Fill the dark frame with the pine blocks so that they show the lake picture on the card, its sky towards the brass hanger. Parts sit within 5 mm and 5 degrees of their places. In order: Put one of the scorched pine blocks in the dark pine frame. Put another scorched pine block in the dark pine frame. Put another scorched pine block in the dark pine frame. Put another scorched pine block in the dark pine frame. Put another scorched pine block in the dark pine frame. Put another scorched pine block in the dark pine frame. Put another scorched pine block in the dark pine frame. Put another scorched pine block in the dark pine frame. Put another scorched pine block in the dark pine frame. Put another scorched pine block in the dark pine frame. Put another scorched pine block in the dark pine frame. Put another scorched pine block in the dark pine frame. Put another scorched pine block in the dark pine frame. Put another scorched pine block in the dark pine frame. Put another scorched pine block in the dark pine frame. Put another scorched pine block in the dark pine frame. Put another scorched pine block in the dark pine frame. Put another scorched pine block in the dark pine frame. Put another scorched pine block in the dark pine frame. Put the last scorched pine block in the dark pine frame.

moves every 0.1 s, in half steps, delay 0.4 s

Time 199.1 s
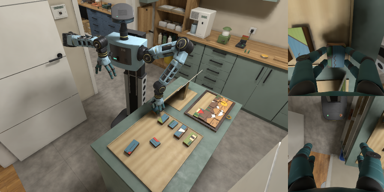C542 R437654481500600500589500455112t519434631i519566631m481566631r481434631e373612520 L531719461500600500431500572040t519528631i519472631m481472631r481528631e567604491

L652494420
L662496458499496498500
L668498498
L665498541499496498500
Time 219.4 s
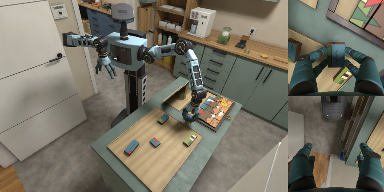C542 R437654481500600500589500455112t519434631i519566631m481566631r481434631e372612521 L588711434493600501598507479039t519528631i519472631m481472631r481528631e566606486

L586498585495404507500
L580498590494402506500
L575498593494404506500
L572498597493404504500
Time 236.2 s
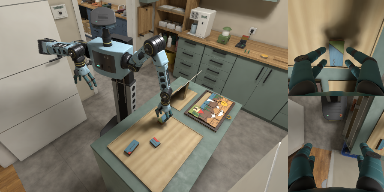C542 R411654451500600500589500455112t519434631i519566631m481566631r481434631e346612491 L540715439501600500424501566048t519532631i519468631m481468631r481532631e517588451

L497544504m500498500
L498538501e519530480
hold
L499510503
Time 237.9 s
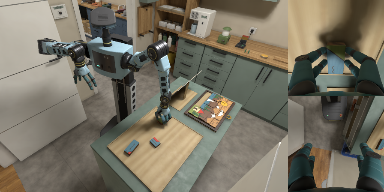C542 R410654451500600500589500455112t519434631i519566631m481566631r481434631e346612491 L540722438500600500424500566043t519529631i519470631m481470631r481530631e522594448

L542432506499500498500t500489498i500516496m500517496r500485496e488458541
L585434510498500497500m500516496r500485496e509470545
L630452512497500495500e528496530
L657472515494500494500e547520519
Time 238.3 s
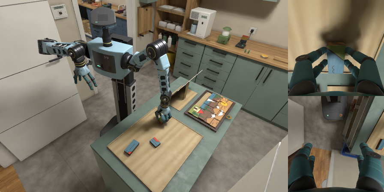C542 R411654451500600500589500455112t519434631i519566631m481566631r481434631e346612491 L540720438500600500425500566041t519529631i519471631m481471631r481529631e520592449

L669488520493500492500e563536518
L670494526492502490500e573544524
L668496542492502490500e576546533
L662498561493500488500e576548542
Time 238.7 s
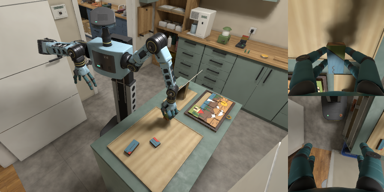C542 R410654451500600500589500455112t519434631i519566631m481566631r481434631e346612491 L553710439501600498425502566039t519528631i519472631m481472631r481528631e520587456

L651498585493500488500
L637500607493500488500
L620502625491500489500
L606504638491502489500
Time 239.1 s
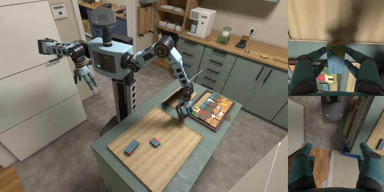C542 R411654451500600500589500455112t519434631i519566631m481566631r481434631e346612491 L579709443504600495425507566039t519528631i519472631m481472631r481528631e531593459

L596506643494500490500
L587510639494502490500e545546585
L572512618e536546574
L556512592
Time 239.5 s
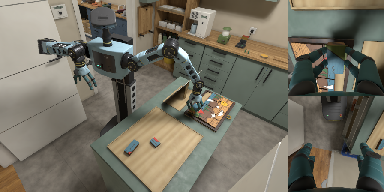C542 R411654451500600500589500455112t519434631i519566631m481566631r481434631e346612491 L601709459509599490425513565039t519528631i519472631m481472631r481528631e541599469

L533508559500500496500
L518504531
hold
hold
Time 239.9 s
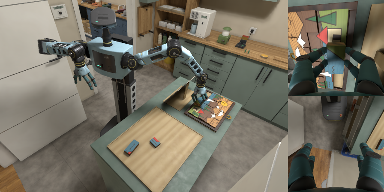C542 R411654451500600500589500455112t519434631i519566631m481566631r481434631e346612491 L614711479513598487427519565039t519528631i519472631m481472631r481528631e549606482

hold
hold
hold
hold
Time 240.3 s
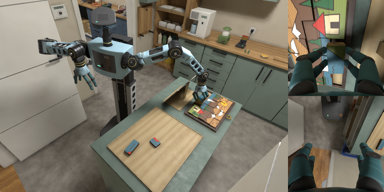C542 R411654451500600500589500455112t519434631i519566631m481566631r481434631e346612491 L618712484514598487427520565039t519528631i519472631m481472631r481528631e551609486

L499520503
L499542503503500501500
L499552503
L498546501
L495530496
L494518490
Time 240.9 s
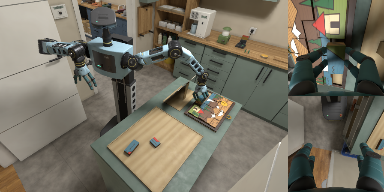C542 R411654451500600500589500455112t519434631i519566631m481566631r481434631e346612491 L618712484515598487427520565039t519528631i519472631m481472631r481528631e551609486

hold
hold
hold
hold
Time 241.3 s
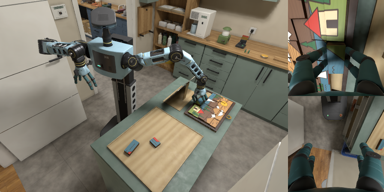C542 R411654451500600500589500455112t519434631i519566631m481566631r481434631e346612491 L618720484514598488427519566039t519528631i519472631m481472631r481528631e553615485

hold
L498498501t500495499i500507499m500507499r500492499
L498496501t500499500i500499500m500499500r500499500
L498494501t500502500i500498500m500498500r500502500
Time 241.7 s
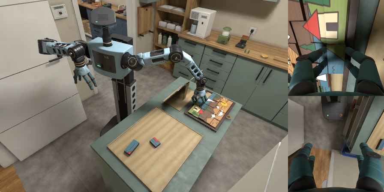C542 R410654451500600500589500455112t519434631i519566631m481566631r481434631e346612491 L617721483514598488427519566039t519528631i519472631m481472631r481528631e553615485

L498490501t500504500i500497500m500497500r500504500
L498480501
L497468499m500498500r500502500
L489460484500502500500m500498500
L476460461500508500500i500499500
L458470420501520502500
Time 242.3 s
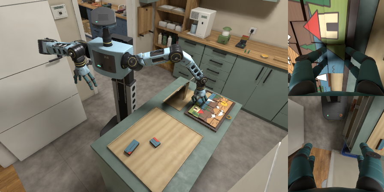C542 R411654451500600500589500455112t519434631i519566631m481566631r481434631e346612491 L617721483514598488427519566044t519530631i519470631m481470631r481530631e553615485

L441482386502534503500i500499500
L429492361503548505500
L421498350505556504500e477478446
L416500345505564504500e478484448
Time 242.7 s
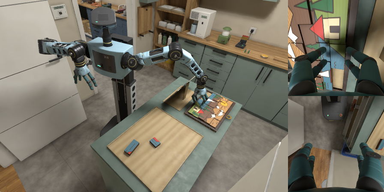C542 R411654451500600500589500455112t519434631i519566631m481566631r481434631e346612491 L616715481515598488428519566047t519532631i519469631m481468631r481532631e551610483

L413498345505568504500
L407498350505572504500
L399498355507574505500
L389498363506576503500
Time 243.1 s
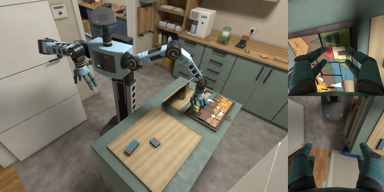C542 R411654451500600500589500455112t519434631i519566631m481566631r481434631e346612491 L607713461510599488443516581048t519532631i519468631m481468631r481532631e547605475

L381498369508578502500
L369498381507578501500
L362498392507578501500
L351498405507576501500e461490455
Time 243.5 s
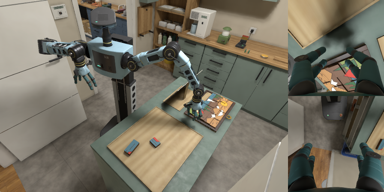C542 R410654451500600500589500455112t519434631i519566631m481566631r481434631e346612491 L593713437504599489476512596048t519532631i519468631m481468631r481532631e543603467

L345500415507574501500
L340500422506572499500
L340502427504568500500
L342506430503562498500
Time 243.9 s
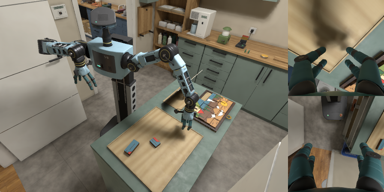C542 R411654451500600500589500455112t519434631i519566631m481566631r481434631e346612491 L573713417500600493518507598048t519532631i519468631m481468631r481532631e537601457

L349510435503552498500
L371512446502542499500
L399512458502530499500
L436510476
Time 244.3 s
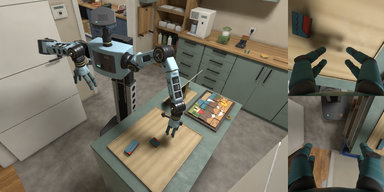C542 R411654451500600500589500455112t519434631i519566631m481566631r481434631e346612491 L549714404499600498554502584048t519532631i519468631m481468631r481532631e529599450

hold
L490500499499502503500
hold
hold
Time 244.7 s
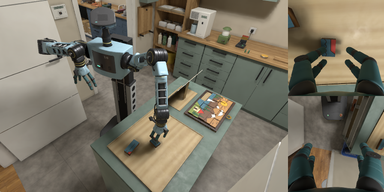C542 R410654451500600500589500455112t519434631i519566631m481566631r481434631e346612491 L528716394501600500574499567048t519532631i519468631m481468631r481532631e520600441

hold
hold
hold
hold
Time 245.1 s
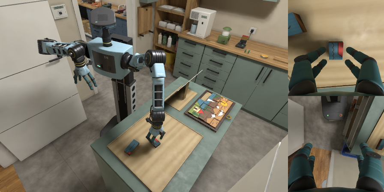C542 R411654451500600500589500455112t519434631i519566631m481566631r481434631e346612491 L524716393500600500576500565048t519532631i519468631m481468631r481532631e518601440

L501498502
hold
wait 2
L499518503t500503500i500497500m500498500r500503500
L499538503
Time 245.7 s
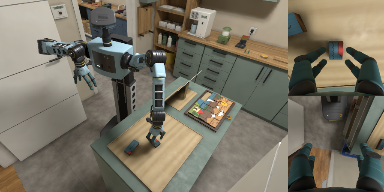C542 R410654451500600500589500455112t519434631i519566631m481566631r481434631e346612491 L524716393500600500576500565048t519532631i519468631m481468631r481532631e519601440

L499544503t500502500i500498500m500498500r500502500
L499538503
L499522503
hold
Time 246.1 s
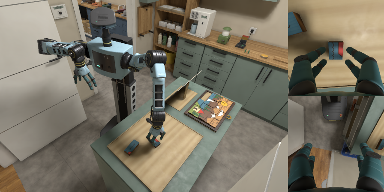C542 R410654451500600500589500455112t519434631i519566631m481566631r481434631e346612491 L524718392500600500576500565050t519533631i519467631m481467631r481533631e519601440

hold
hold
hold
hold
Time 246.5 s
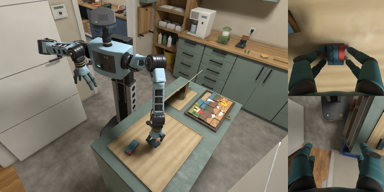C542 R411654451500600500589500455112t519434631i519566631m481566631r481434631e346612491 L524724392500600500576500565053t519535631i519466631m481466631r481534631e519606437

Lt500495500i500505500m500505500r500495500
L499500503
L499498503t500495500i500505500m500505500r500495500
Lt500495500i500505500m500505500r500495500
L499492503t500495500i500505500m500505500r500495500
L499484503t500499500i500501500m500502500r500499500
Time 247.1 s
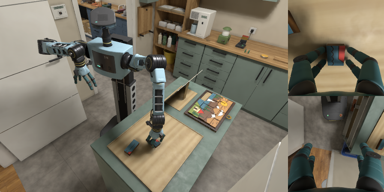C542 R410654451500600500589500455112t519434631i519566631m481566631r481434631e346612491 L524724392500600500576500565051t519534631i519466631m481467631r481534631e519606437

L499462503t500496499i500507498m500508498r500493498
L508442507t500492498i500513497m500514497r500487497
L542432527501506497500t500490498i500516496m500516496r500485496
L582436548501516497500t500491498
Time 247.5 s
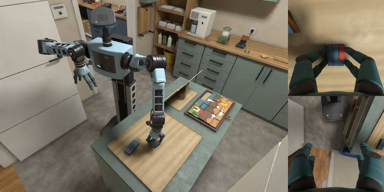C542 R410654451500600500589500455112t519434631i519566631m481566631r481434631e346612491 L524724392500600500576500565041t519528631i519471631m481471631r481529631e519606437

L620456568503526496500
L643476580503534496500
L653490586504540495500
L655496590503544494500
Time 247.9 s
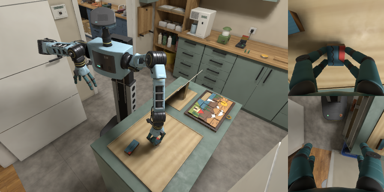C542 R410654451500600500589500455112t519434631i519566631m481566631r481434631e346612491 L526717393500600500576500564040t519528631i519472631m481472631r481528631e519601440

L655500592505548493500
L653500598504550491500
L651500602504552491500
L649500607503554489500
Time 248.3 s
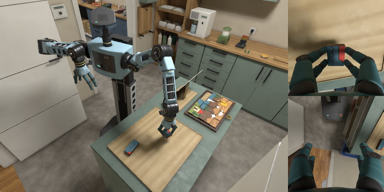C542 R411654451500600500589500455112t519434631i519566631m481566631r481434631e346612491 L546711404501600500586499552039t519527631i519472631m481472631r481528631e529598451

L644500614503556489500
L637500623503558489500
L629500629501558490500
L623498638501558490500e537528591
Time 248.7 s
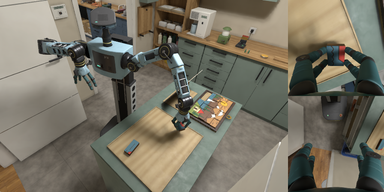C542 R410654451500600500589500455112t519434631i519566631m481566631r481434631e346612491 L570711418505600501596495528039t519527631i519472631m481472631r481528631e539600462

L615498644499556489500
L605498652499556489500
L598500659499554489500
L592500661500552491500
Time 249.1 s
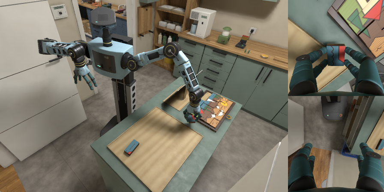C542 R411654451500600500589500455112t519434631i519566631m481566631r481434631e346612491 L592711435509600499600491498039t519527631i519472631m481472631r481528631e545603473

L589502663500550491500
L586502663500546491500
L582506660498542492500
L579506653499538494500
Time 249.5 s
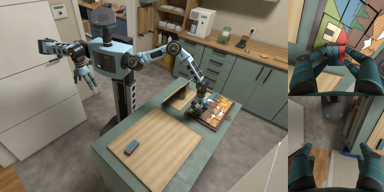C542 R411654451500600500589500455112t519434631i519566631m481566631r481434631e346612491 L609711457513599494594486469039t519527631i519472631m481472631r481528631e550608490

L567508632500530496500
L551508604500522496500
L530504566
hold
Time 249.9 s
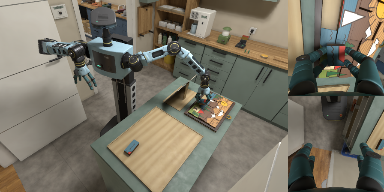C542 R411654451500600500589500455112t519434631i519566631m481566631r481434631e346612491 L623711481515598490582482446039t519527631i519472631m481472631r481528631e552617506

L505498513
L500498504
hold
hold
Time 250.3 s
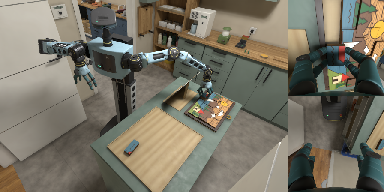C542 R411654451500600500589500455112t519434631i519566631m481566631r481434631e346612491 L632713499514598486574480435039t519527631i519472631m481472631r481528631e553631512

L498520501503502501500
L497538502
L497542502
L496532500
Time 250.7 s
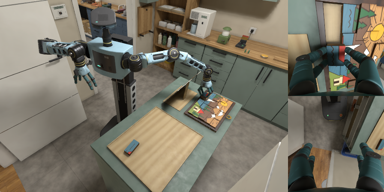C542 R411654451500600500589500455112t519434631i519566631m481566631r481434631e346612491 L633713501515598487573480435039t519527631i519472631m481472631r481528631e553632512

L497518495
L494510490
L494506490
L494502494501500502500
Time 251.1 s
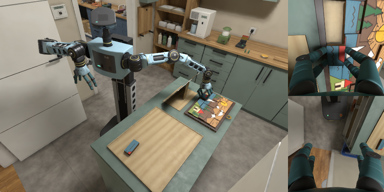C542 R411654451500600500589500455112t519434631i519566631m481566631r481434631e346612491 L633718501514598488573481434039t519527631i519472631m481472631r481528631e553635511

L496500497
hold
L498500501500500500500
hold
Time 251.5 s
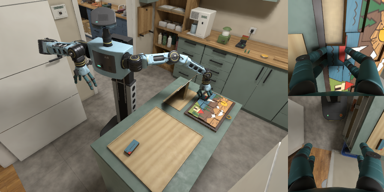C542 R411654451500600500589500455112t519434631i519566631m481566631r481434631e346612491 L632720499514598488573481434039t519527631i519472631m481472631r481528631e554636510

Lt500493499i500511498m500512498r500489498
L498498501t500498499i500504499m500504499r500496499
L498496501t500501500i500499500m500499500r500501500
L498494501t500503500i500497500m500497500r500503500
L498490501t500503500i500497500m500497500r500503500
L497478502
L495468498t500502500m500498500r500502500
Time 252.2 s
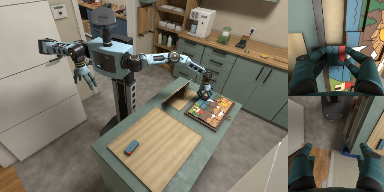C542 R411654451500600500589500455112t519434631i519566631m481566631r481434631e346612491 L632720499514598488573482434041t519528631i519471631m481471631r481528631e554636510

L480464481
L464466456
L436476421501500502500
L414484390501498502500
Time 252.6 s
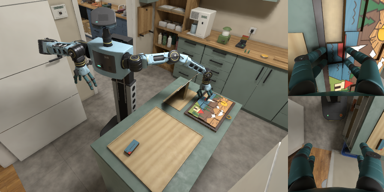C542 R411654451500600500589500455112t519434631i519566631m481566631r481434631e346612491 L632718499514598488573482434047t519531631i519468631m481469631r481531631e554635510

L395492369502498503500e487410464
L386498357502496503500
L381500353501496506500
L380500354501496506500
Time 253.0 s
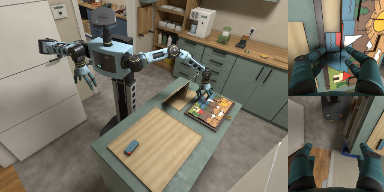C542 R411654451500600500589500455112t519434631i519566631m481566631r481434631e346612491 L627714492514598489573482434048t519532631i519468631m481468631r481532631e552626511

L378500355502496508500
L377502358
L373502362502496508500
L369502364502496508500
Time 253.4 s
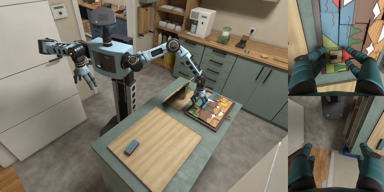C542 R411654451500600500589500455112t519434631i519566631m481566631r481434631e346612491 L610713470513599491574484435048t519532631i519468631m481468631r481532631e550611504

L363502370502496508500e473476407
L359500375502496508500e471482411
L355500379502496508500e468486415
L352500386503496505500e464490415
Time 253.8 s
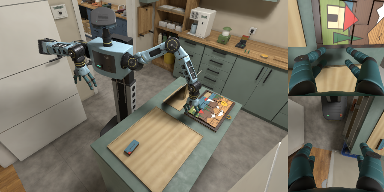C542 R411654451500600500589500455112t519434631i519566631m481566631r481434631e346612491 L591713447511599493576487436048t519532631i519468631m481468631r481532631e547602488

L347500393503496505500e460494417
L342500401501496506500e458498420
L336500408502496508500
L333498414502496508500
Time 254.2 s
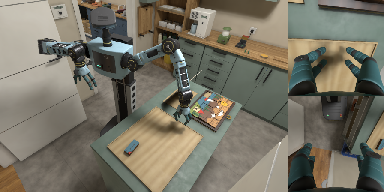C542 R410654451500600500589500455112t519434631i519566631m481566631r481434631e346612491 L570713428508600495578491438048t519532631i519468631m481468631r481532631e542598474

L331498418502496508500
L328498422501496506500
L328500422501496506500
L329502424501496506500
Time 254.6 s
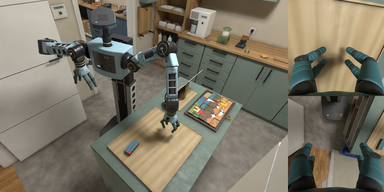C542 R410654451500600500589500455112t519434631i519566631m481566631r481434631e346612491 L546713412506600497579494440048t519532631i519468631m481468631r481532631e535597460

L330504425501496506500e441534427
L337506429e451544433
L361506440498498505500e464548444
L393504452498498505500
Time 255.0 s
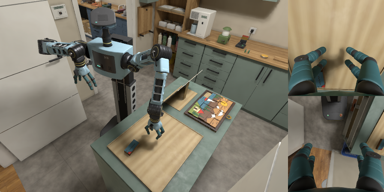C542 R410654451500600500589500455112t519434631i519566631m481566631r481434631e346612491 L520714399504600499581497441048t519532631i519468631m481468631r481532631e526598448

L433502471
hold
L485498494
hold
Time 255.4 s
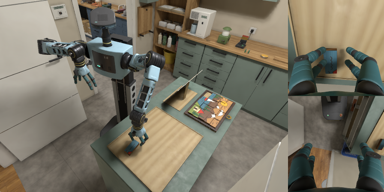C542 R410654451500600500589500455112t519434631i519566631m481566631r481434631e346612491 L495715388502600501582499442048t519532631i519468631m481468631r481532631e517603437

hold
hold
L500520500t500503500i500497500m500498500r500503500
L500540500
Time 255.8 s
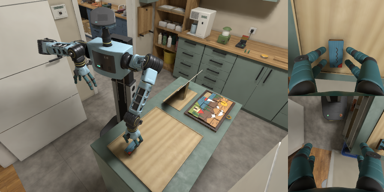C542 R410654451500600500589500455112t519434631i519566631m481566631r481434631e346612491 L489716386501600500582500443048t519532631i519468631m481468631r481532631e514606434

L501548502
L498540501
L499524503
hold
hold
